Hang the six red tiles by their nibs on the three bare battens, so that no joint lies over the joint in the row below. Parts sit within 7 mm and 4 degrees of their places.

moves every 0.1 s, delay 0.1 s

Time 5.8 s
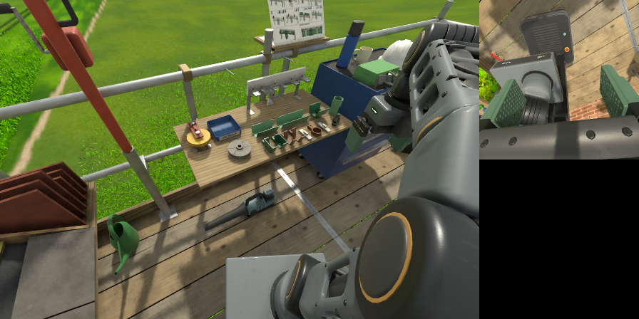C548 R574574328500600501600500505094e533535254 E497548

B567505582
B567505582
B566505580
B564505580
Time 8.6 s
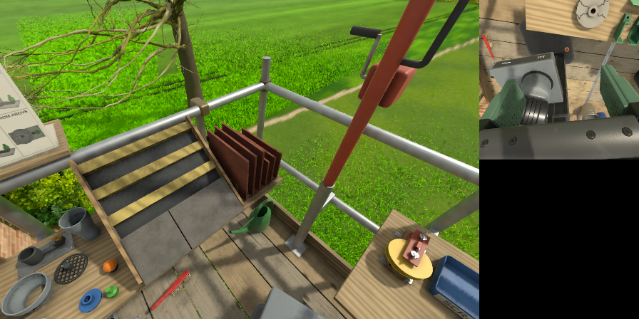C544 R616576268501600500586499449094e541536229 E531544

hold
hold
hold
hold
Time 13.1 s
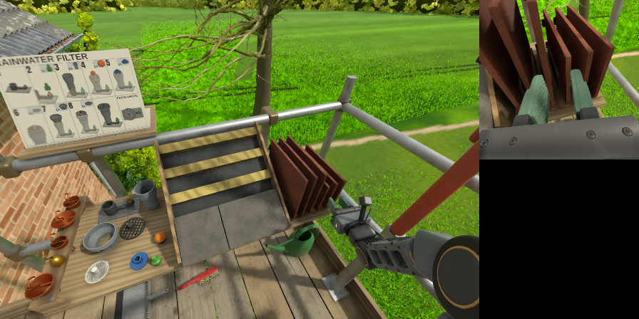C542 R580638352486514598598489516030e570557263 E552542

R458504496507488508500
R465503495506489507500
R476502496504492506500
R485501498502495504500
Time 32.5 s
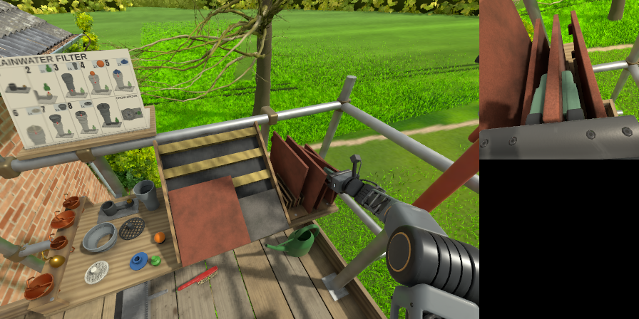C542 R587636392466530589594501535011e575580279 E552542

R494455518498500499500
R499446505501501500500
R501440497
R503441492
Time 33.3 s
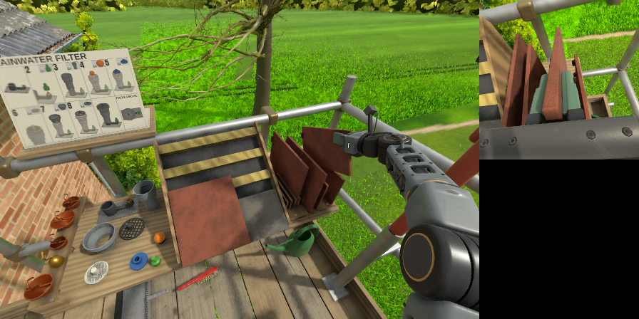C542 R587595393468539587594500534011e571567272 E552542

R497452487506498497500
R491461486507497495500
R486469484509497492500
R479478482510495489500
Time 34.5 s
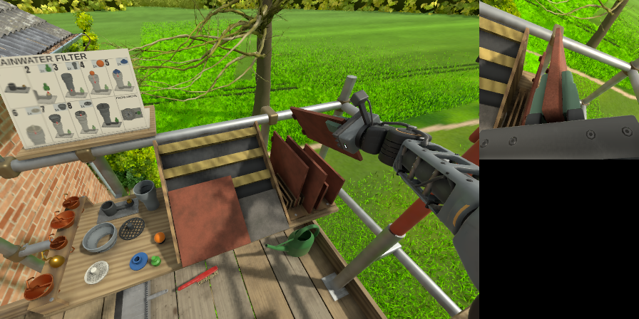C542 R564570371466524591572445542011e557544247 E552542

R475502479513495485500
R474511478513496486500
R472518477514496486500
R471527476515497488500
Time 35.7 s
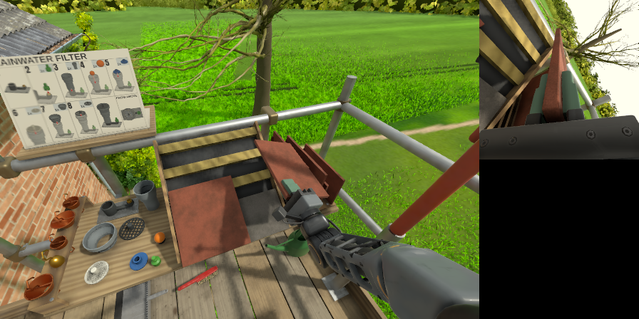C542 R530607344464490593531405501011e548543245 E552542

R475542483516499491500
R475542486515500490500
R477541490513500491500
R479540494511500492500
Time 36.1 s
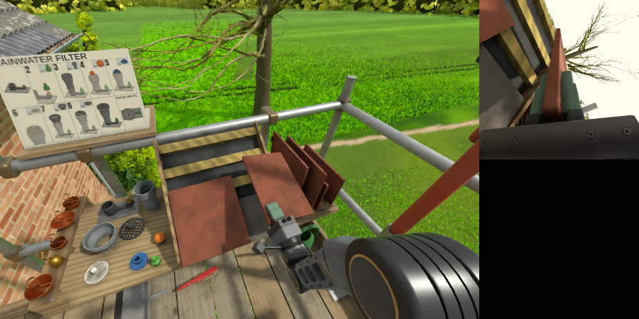C542 R520627337463477590518403483011e543555264 E552542

R482536498509500493500
R488525500507501495500
R492514500506501497500
R497504500505500498500
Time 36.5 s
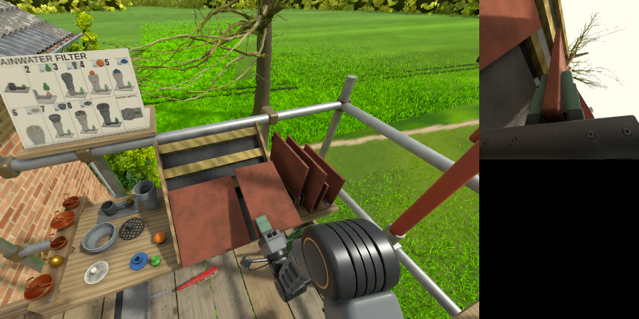C542 R514641336462474589510403476011e536570277 E552542

hold
R500496500
hold
R499497500
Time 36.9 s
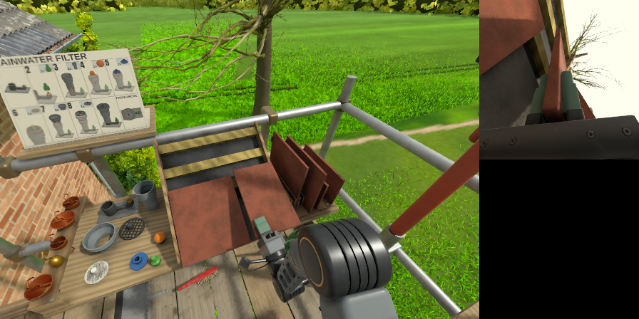C542 R513642336462474589510403476011e535571278 E552542

R499501503505499499500
R499506506505499498500
R498509509504499498500
R497510508
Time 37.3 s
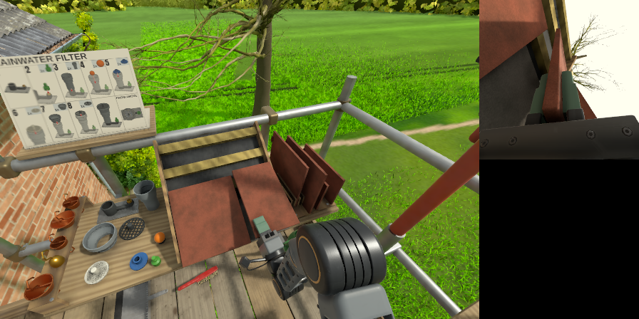C542 R513645338460474588509404475011e535574280 E552542

R497511508
R497512507502499499500
R498510504
R499508500
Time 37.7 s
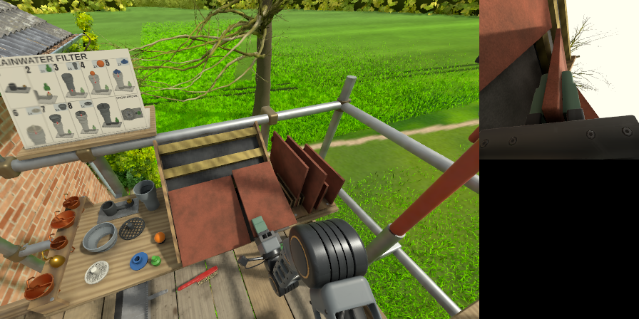C542 R512649341461468587507405468011e534581284 E552542

R500507498
R500505497
R500503498
hold
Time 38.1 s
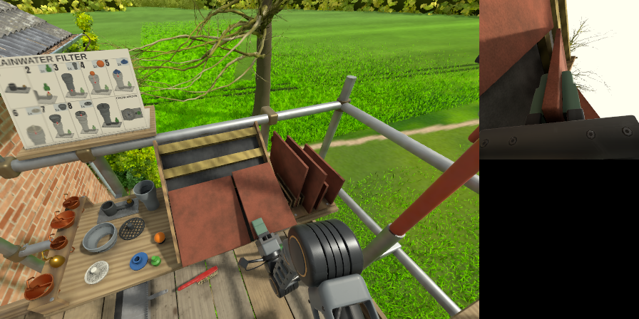C542 R512651340461467586507406467011e534583285 E552542

hold
hold
R500501500496498502500
R500499499498498503500
R501498499500498504500
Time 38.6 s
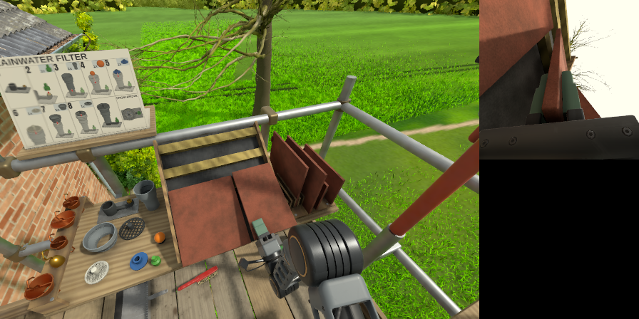C542 R512651340461467586508406467011e534584285 E552542

R501496499502498504500
R500497500500499502500
R498499502496499499500
R498502504494499497500
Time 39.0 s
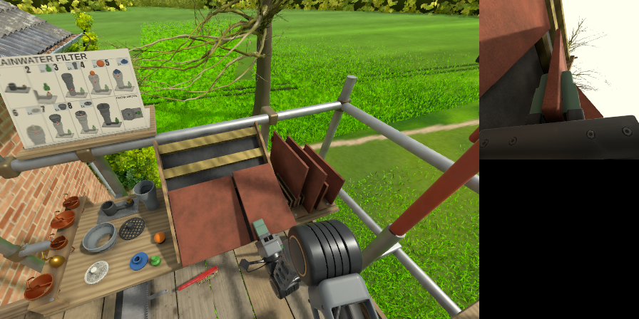C542 R512651339461465585512406467011e534584285 E552542

R498504505492499497500
R499505504
R500504502492498500500
hold
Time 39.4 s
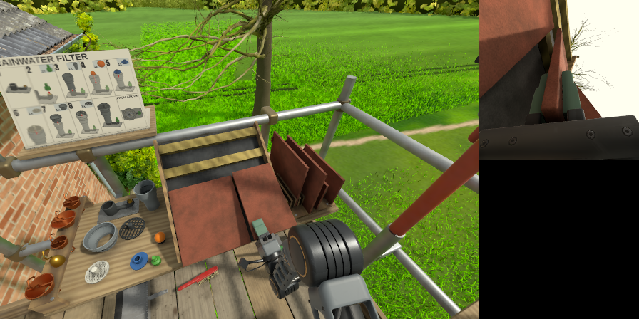C542 R512651340461468586508405468012e534583285 E552542

hold
hold
R500502501495498502500
R501501501497498503500
R501498501500498504500
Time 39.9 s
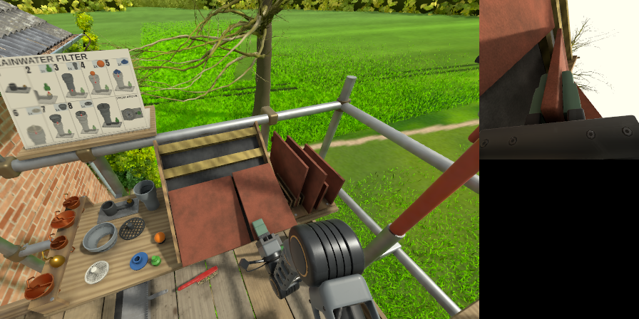C542 R512651339460468586508405469012e534583285 E552542

R500496501501498504500
R499498502499499501500
R498500503496499499500
R498502505493499498500
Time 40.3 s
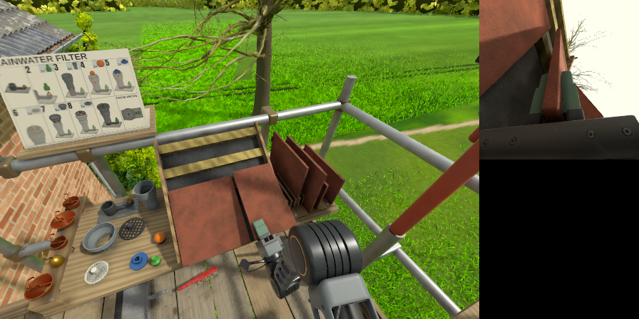C542 R513651339460465585512407467011e534584285 E552542

R498504505490499498500
R499505504490498499500
R500505502
R500505502
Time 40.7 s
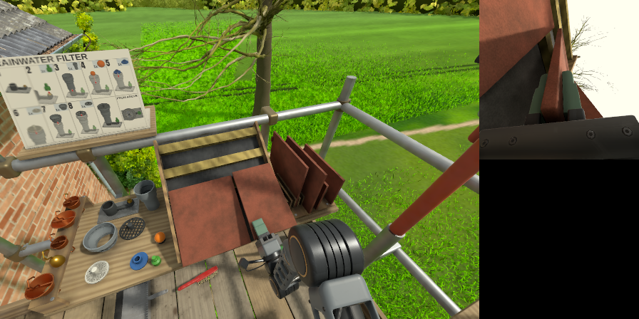C542 R512651340461469586509405470012e534583285 E552542

hold
hold
hold
R500500500
R500496499
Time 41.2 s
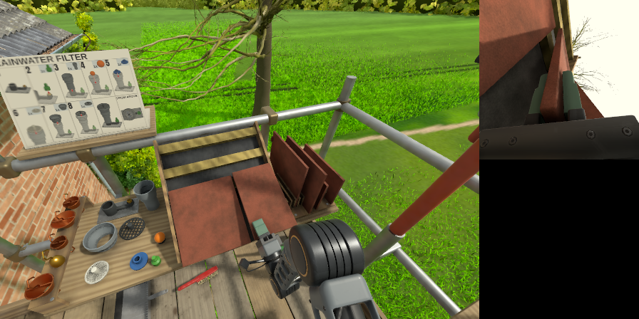C542 R512652340460469586509405470013e534583285 E552542

R500490497
R500486496495499500500
R499484495
R500482494
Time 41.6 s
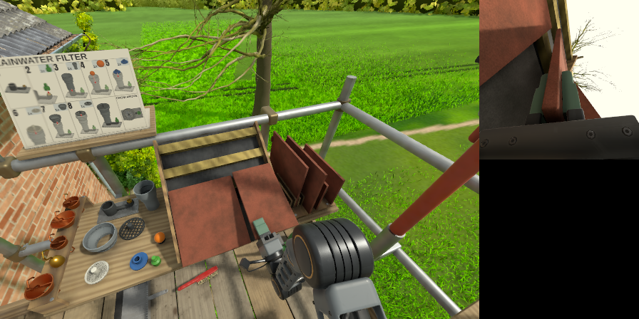C542 R513648338460471587509404473011e535578282 E552542

R500483495
R500486497
R500490499506500499500
R500494499507500499500
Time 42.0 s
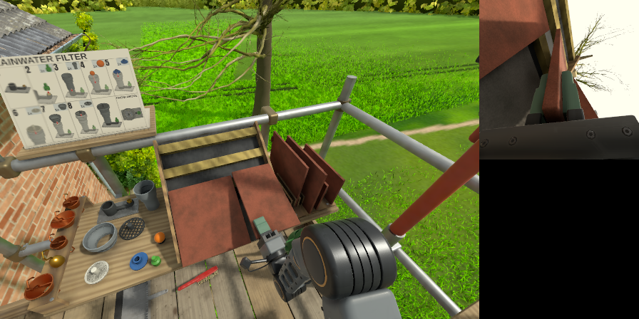C542 R513643336459477588510403480011e536570278 E552542

hold
R500497500505500499500
hold
R499498501505500499500
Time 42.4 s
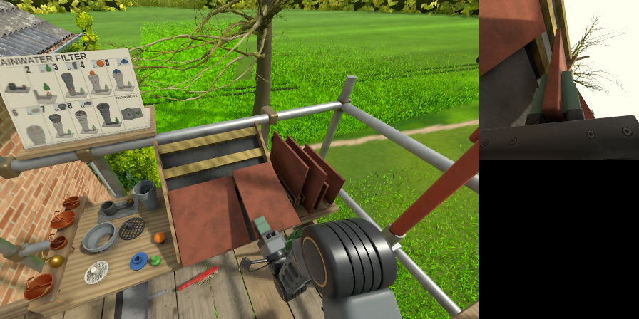C542 R513642336459475588509403477011e536571278 E552542

R498502503506500499500
R497507506506500498500
R497508507
R499507506
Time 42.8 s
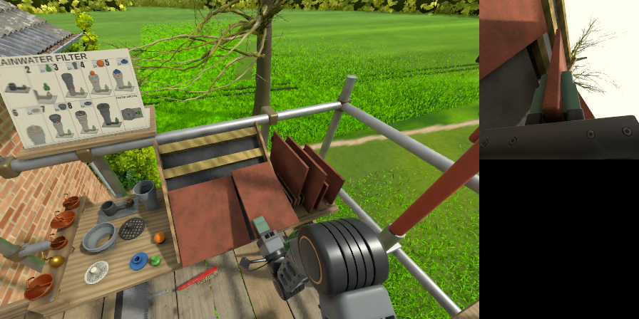C542 R512644337459474587508404475011e535574280 E552542

R500505505
R501505505
R500505505
R499507505
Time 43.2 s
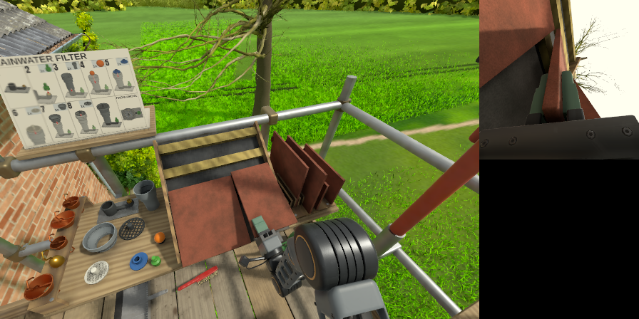C542 R512648340459474587508404475011e535578282 E552542

R499506502
R500504498
R500501495
R500500496504500499500
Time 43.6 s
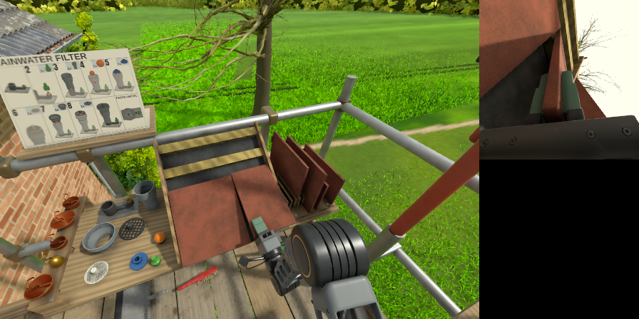C542 R512652341459473587508404475011e535581284 E552542

R500499497
hold
hold
R501499498499500500519
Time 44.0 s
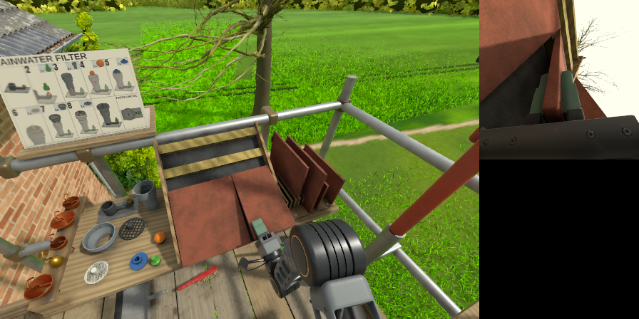C542 R512653340459473587509404474011e535582284 E552542

hold
R501500498501500499500
hold
hold
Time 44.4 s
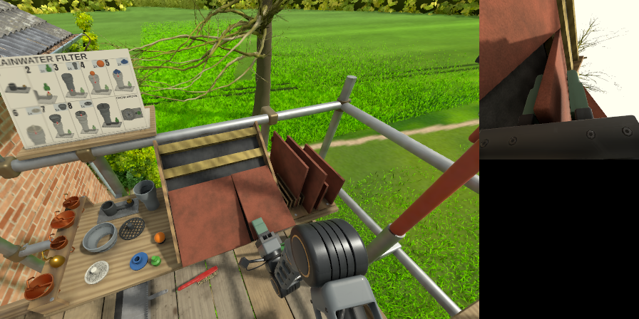C542 R512652340459473587509404475022e535582284 E552542

hold
hold
hold
R501503497498500499500
R501507496496500498500
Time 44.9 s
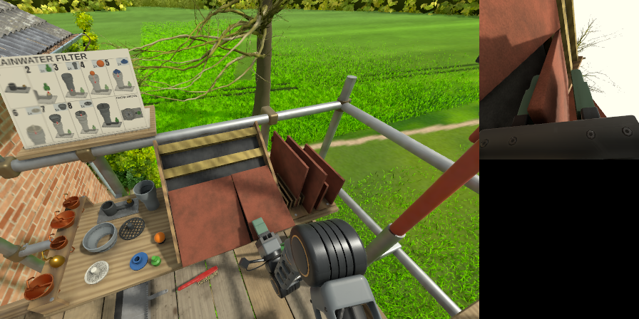C542 R512653340459472587509404474031e535582284 E552542

R503512493494500498500
R504517490492500497500
R504521488491500496500
R504520487491501496500
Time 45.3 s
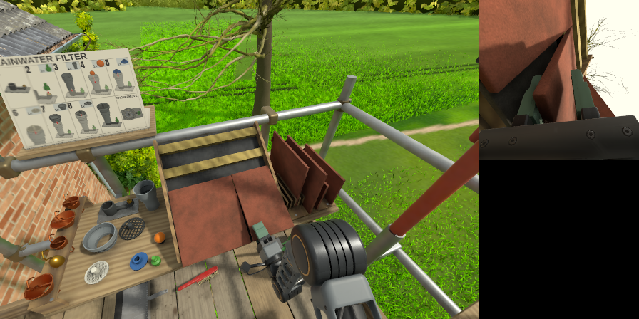C542 R513658338458481589506402482031e535583285 E552542

R505517485493501497500
R506513484494500498500
R509509484494500500500
R512502486494500503500
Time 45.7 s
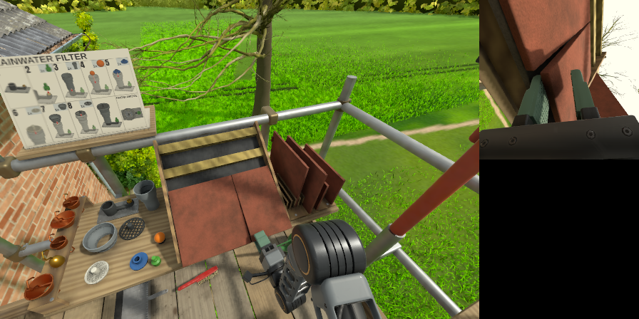C542 R515665332457491590502400491031e536585286 E552542

R517492492494500509500
R521484499493501514500
R522482504492501517500
R522484507492500517500
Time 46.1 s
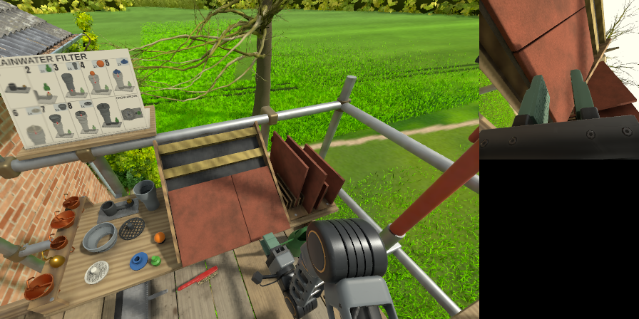C542 R522661330459493591517402501030e542580285 E552542

R522487510492500517500
R522490512492500517500
R521490513492501518500
R521491514492501518500
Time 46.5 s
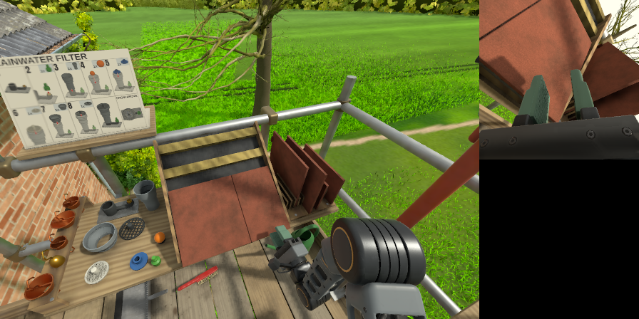C542 R532656335460494592542410512030e550575282 E552542

R521491514492500517500
R521492513492500517500
R521492513492501517500
R520492513492501517500
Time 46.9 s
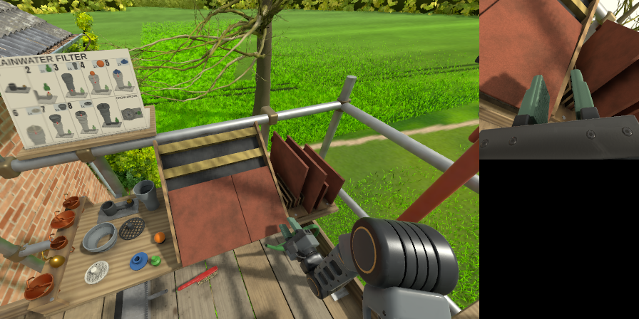C542 R539652340462495592561424521030e556571279 E552542

R521491513492501517500
R521491513492500517500
R522491512492500517500
R522490512492501518500
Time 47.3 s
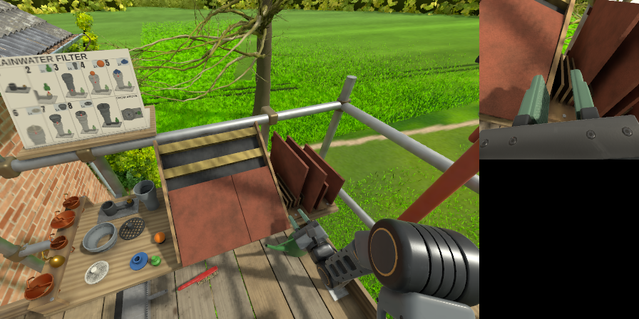C542 R549648346463497593580447529030e561569276 E552542

R522489512492501518500
R522488512492501517500
R522488512492501517500
R522488512492501517500
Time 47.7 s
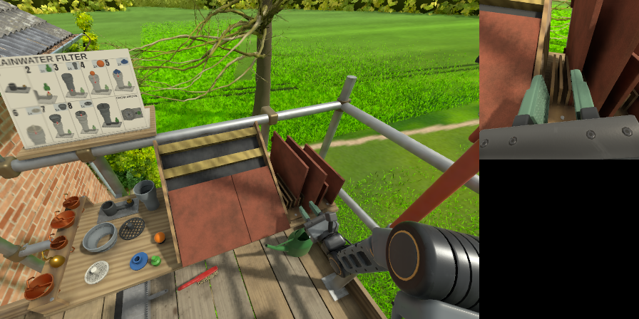C542 R559644351465499594590473533030e566567273 E552542

R519489513493501516500
R515491516493500514500
R506494523495500509500
R497496529498500505500
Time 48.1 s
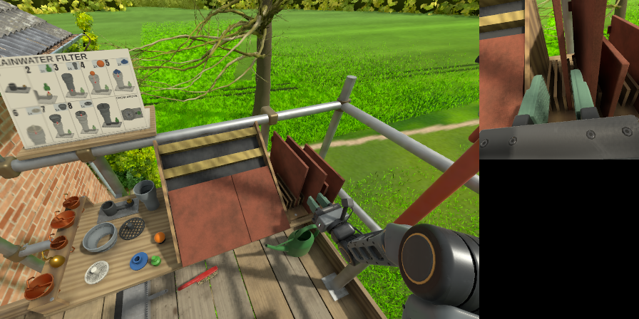C542 R566639358465501594594497535030e568565271 E552542

R490499534
R488499535
R488500531
R489500527500501500500
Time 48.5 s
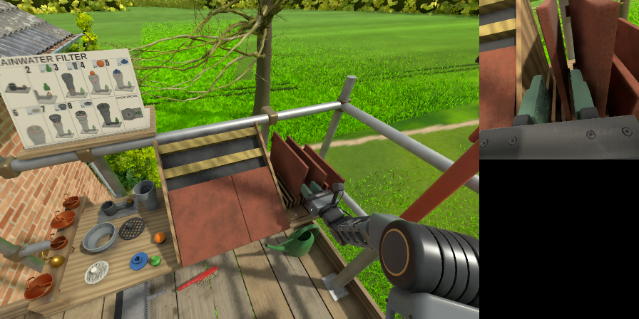C542 R562639372465501594594500535030e566570276 E552542

R491500522
R493500519
R492501520
R491501521
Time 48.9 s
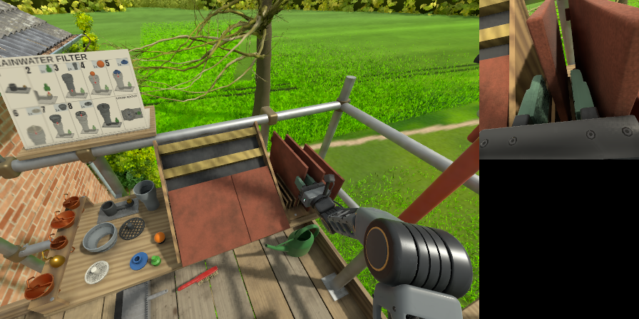C542 R559638381467500594594500533030e563574280 E552542

R491501521
R491503521
R491503518499498500500
R492503513
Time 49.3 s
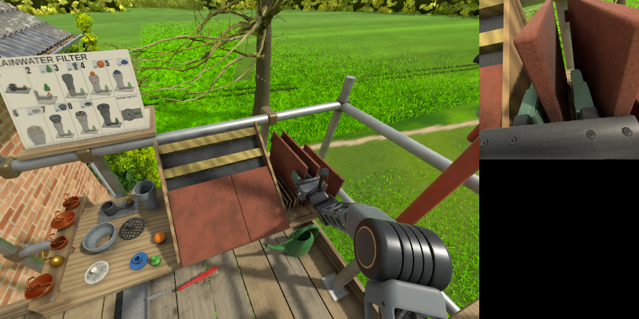C542 R557638387468500595595500532030e561577282 E552542

hold
R498503505
hold
R499501503
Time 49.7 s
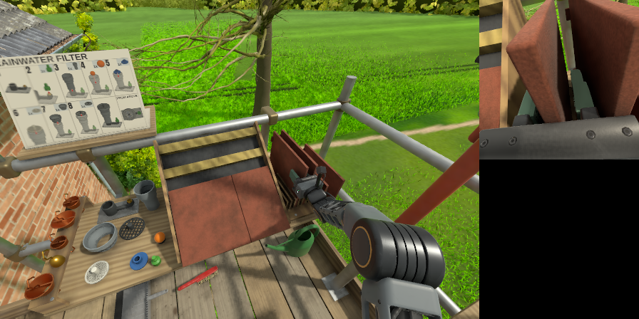C542 R556638390467500594594500533030e560579283 E552542

R499501503499499500470
hold
hold
hold
hold
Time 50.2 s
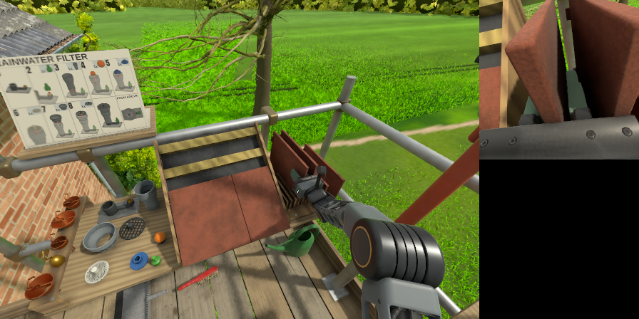C542 R556639390467501594594500533016e561579283 E552542

hold
hold
hold
R500493500497500499500
R501484498494500498500
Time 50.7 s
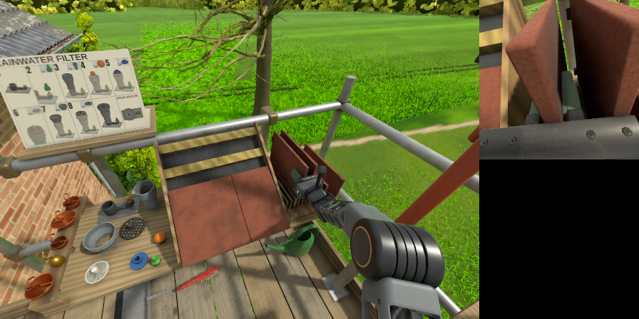C542 R556638390466501594594500534011e561579283 E552542

R502472496489499496500
R502464495487500495500
R501467497489500496500
R499473500492500496500
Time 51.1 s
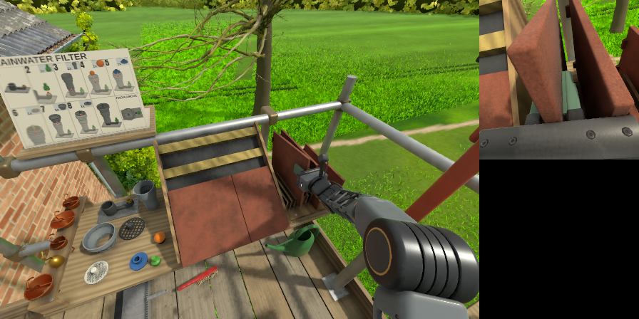C542 R556631388466517593594501534011e560569277 E552542

R499477502492500497500
R499479502494499497500
R499482505494500497500
R497484507494500497500
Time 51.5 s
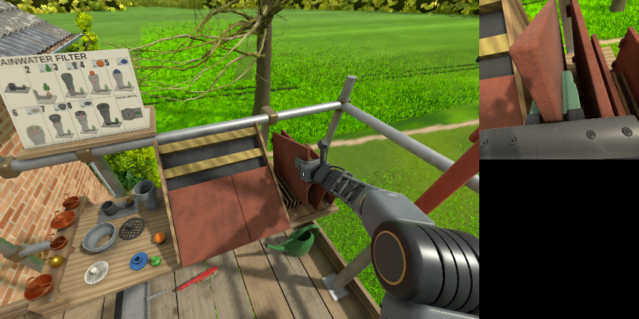C542 R556623389467534588594500535011e558564272 E552542

R497485508494500497500
R496484510494500497500
R494479517493500497500
R492474523493499497500
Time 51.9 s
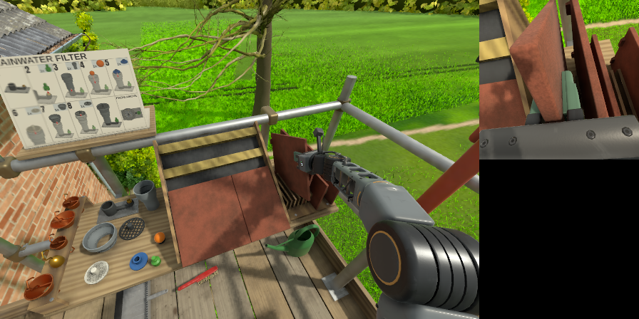C542 R554619393470548582594500534011e557564273 E552542

R493467523494500498500
R495455517497500498500
R499447504500499499500
R505445488501497500500
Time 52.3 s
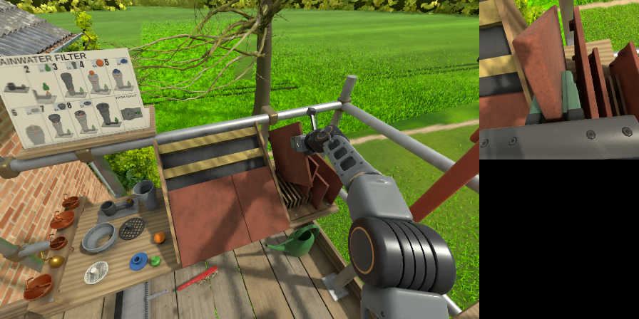C542 R551607401472560575594500535011e555571278 E552542

R507447476501496499500
R504450471502495498500
R496457472504494495500
R486462475507493492500
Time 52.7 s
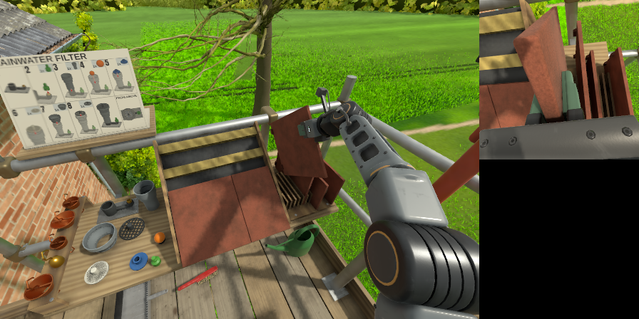C542 R553588391469562572591497542011e556564273 E552542

R477467478509491490500
R470470479510490489500
R467474480511489488500
R466475480512489487500
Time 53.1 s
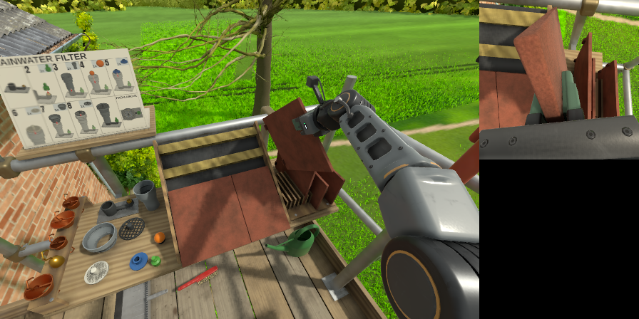C542 R543577383469560574583478552011e552553262 E552542

R467477479512489487500
R470480479513490487500
R473486479514491488500
R477490480515492488500
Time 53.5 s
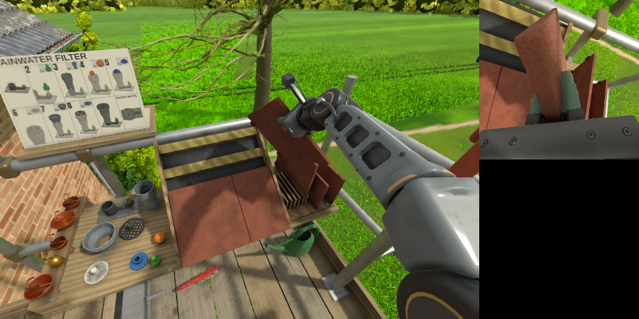C542 R531571376469556577569458559011e547546252 E552542

R480496480515492488500
R483500481517493488500
R487503482517494489500
R491504485515496490500
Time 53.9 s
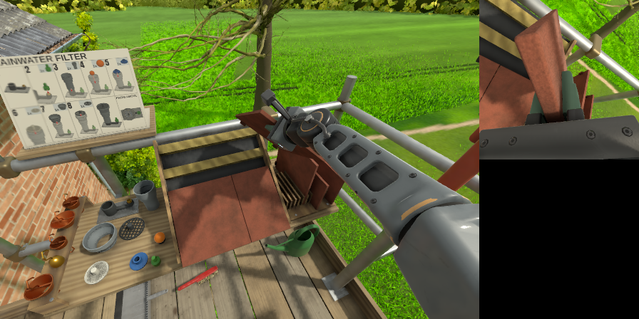C542 R520572367467543584552434554011e545542242 E551542

R493504487513496491500
R493504488513496491500
R492502489513496492500
R493501490513496492500
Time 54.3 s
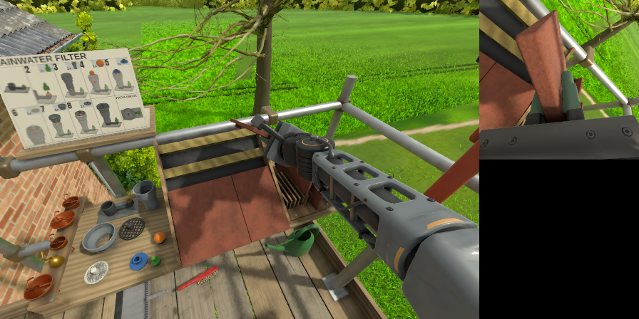C542 R517577362465533588541421546011e545540236 E552542

R493501490514496492500
R493502489516495491500
R493504488518495491500
R493509488520496492500
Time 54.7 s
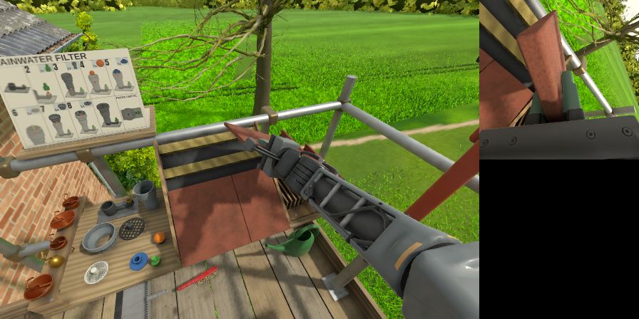C542 R513581358463523590530411535012e544539234 E552542

R493514488522498492500
R493518488523499493500
R493520488524499494500
R493522489524500494500
